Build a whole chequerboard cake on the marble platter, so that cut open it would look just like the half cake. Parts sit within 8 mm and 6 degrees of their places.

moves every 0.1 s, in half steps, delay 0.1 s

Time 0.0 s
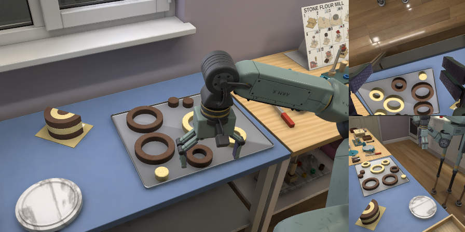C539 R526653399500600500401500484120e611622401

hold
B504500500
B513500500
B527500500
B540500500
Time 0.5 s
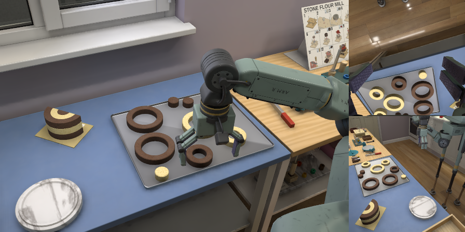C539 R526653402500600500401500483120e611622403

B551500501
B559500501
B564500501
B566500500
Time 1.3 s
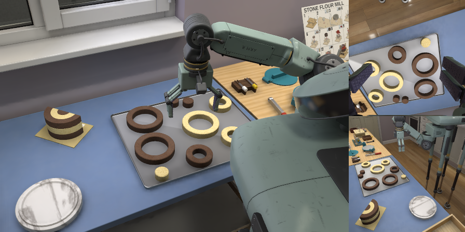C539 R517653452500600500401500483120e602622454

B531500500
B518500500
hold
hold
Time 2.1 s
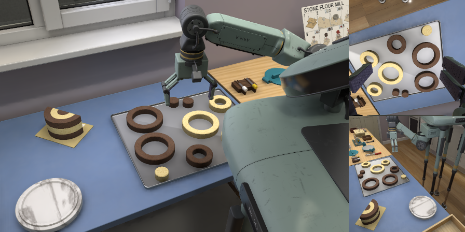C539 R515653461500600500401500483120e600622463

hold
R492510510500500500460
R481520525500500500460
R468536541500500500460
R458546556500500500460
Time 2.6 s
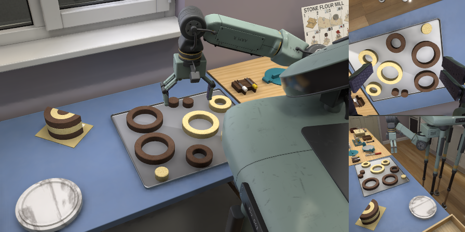C539 R513655463500600500401500483117e599623464

R451556564500500500460
R447558570500500500460
R445562573502500502460
R445560571502500502500
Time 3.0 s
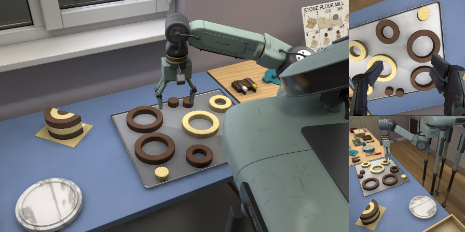C539 R503667478501600499401501483080e588630471

R445562573
R445560573
R447560572
R447560572
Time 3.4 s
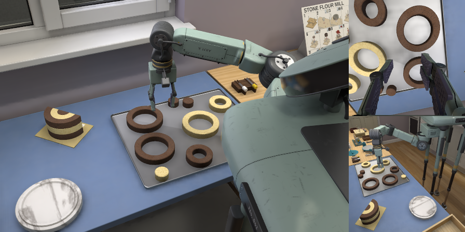C539 R493678491501600499401501483054e580635475

R447562568
R447564568
R453564560
R464558550
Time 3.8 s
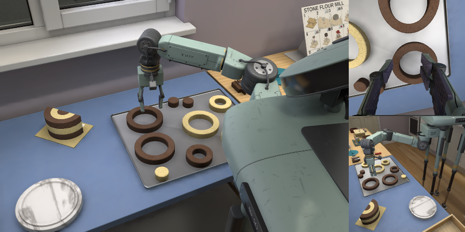C539 R481693507501600499401501483054e564645478

R477548533
R487532517
hold
R498504502
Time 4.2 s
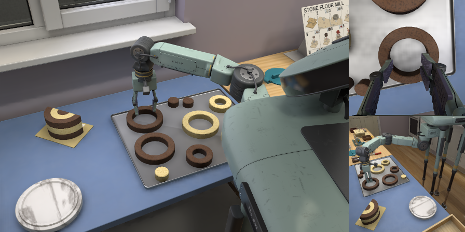C539 R477701512500600499401500483054e560649478

hold
hold
R500514500
R500528500
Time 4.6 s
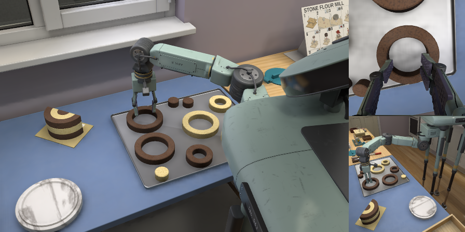C539 R477702513500600500401500483054e560649479

R500544500
R500548500
R502542500
R500526500
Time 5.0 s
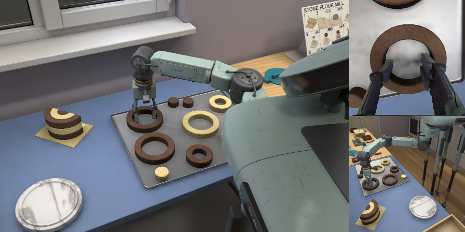C539 R477711513500600500401500483054e560653479

hold
R500504500500500500514
R500500500
hold
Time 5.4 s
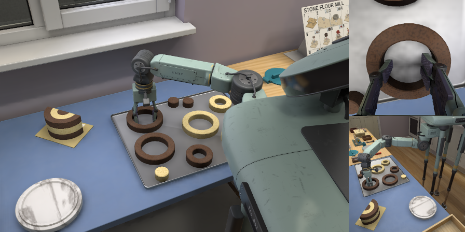C539 R477713513500600500401500483061e561655480

hold
hold
hold
hold
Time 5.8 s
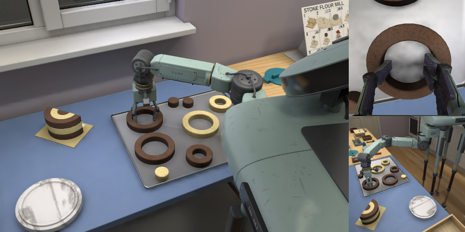C539 R477713513500600500401500483066e561655480

hold
R500498500
R500494500
R500486500
R500476500
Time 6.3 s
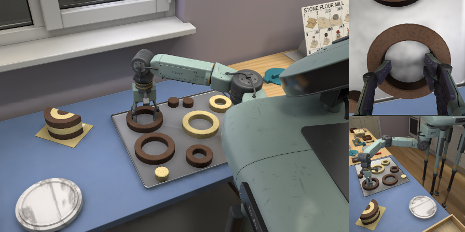C539 R477712513500600500401500483066e561654480

R498458498
R496448492
R485452477
R478470461
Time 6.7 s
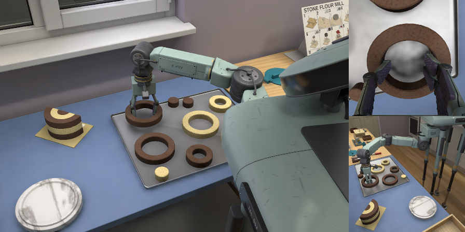C539 R476703511500600500401500483066e560650479

R476484463
R483492475
R491496486
hold
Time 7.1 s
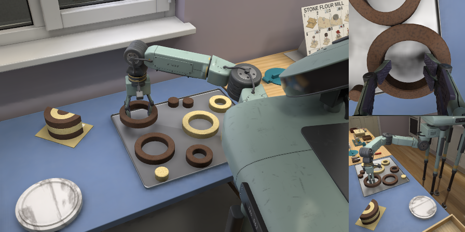C539 R472701505500600500401500483066e558648478

hold
hold
R491500484
R478500465
R463498440
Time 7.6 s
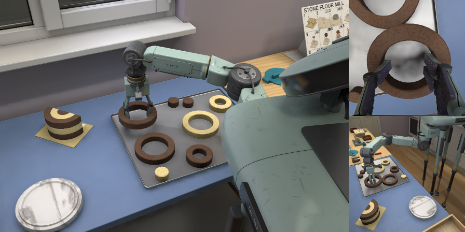C539 R471701503500600500401500483066e557648478

R452498422
R446498408
R442498403
R441498401
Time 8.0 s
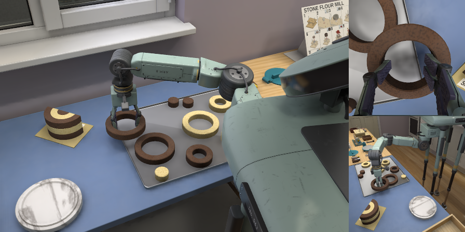C539 R461700486500600500401500483066e551647477

R442498403
R442498403
R442498405
R442498405
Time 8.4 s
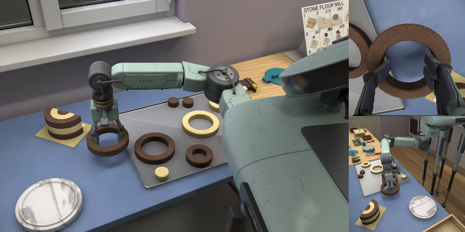C539 R448700466500600500401500483066e539646473

R439498401
R439498401
R442498403
R444496404
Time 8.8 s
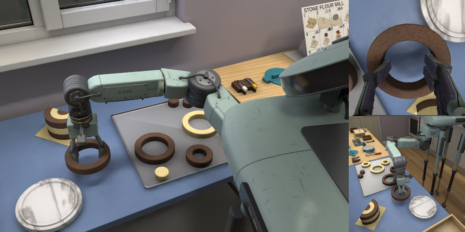C539 R435700446501600500401501483066e525645465

R441496401
R442500403
R442504403
R448510412
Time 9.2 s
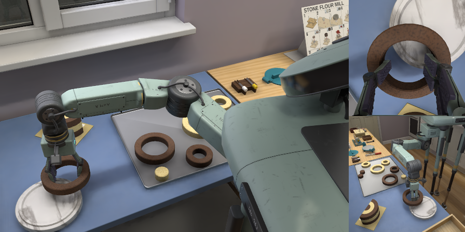C539 R423700425501600500401501483066e510645454

R452514422
R470520449
R483520473
R494512492
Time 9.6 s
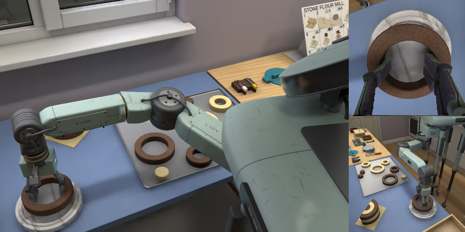C539 R414703411501600500401501483066e499648442

hold
hold
hold
R500510500
R500520500
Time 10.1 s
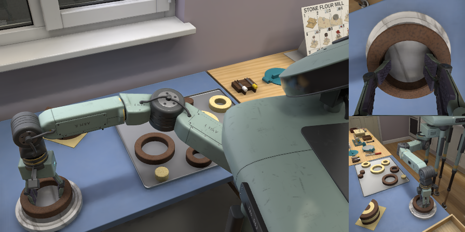C539 R414704411500600500401500483066e499649442

R502524500
R500518502
R500510502
hold
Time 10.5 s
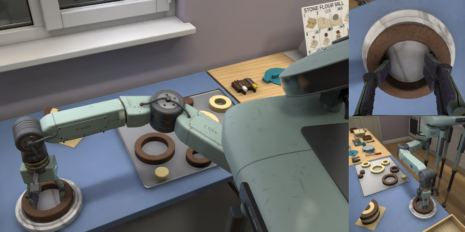C539 R414708411500600500401500483066e498651442

hold
R500502500500500500490
hold
hold
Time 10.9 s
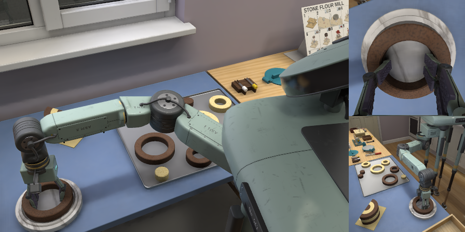C539 R414708411500600500401500483064e498651442

R500500500500500500494
hold
hold
hold
hold
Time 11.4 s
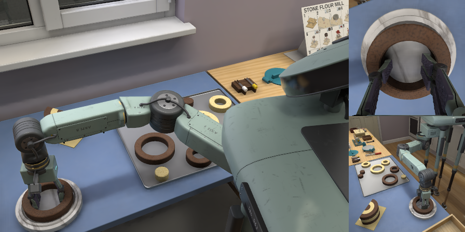C539 R414708411500600500401500483056e498651442

R500482500
R502464502
R508452504
R520454509500500500460
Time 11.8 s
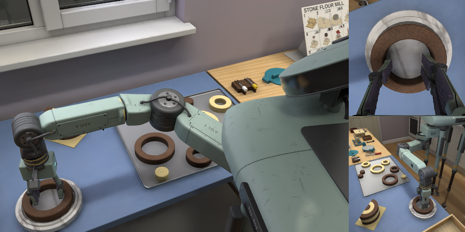C539 R415702411500600500401500483056e499648442

R547464526500500500460
R574474543500500500460
R590488552500500500460e582476576
R597494554500500500460
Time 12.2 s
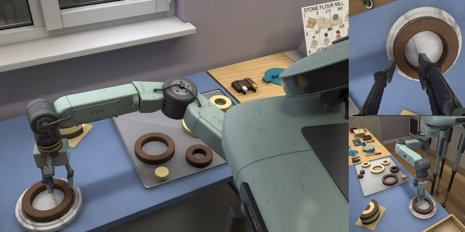C539 R425697417499600500401500483040e507644450

R603498555500500498465
R603500555
R603502555
R603502555
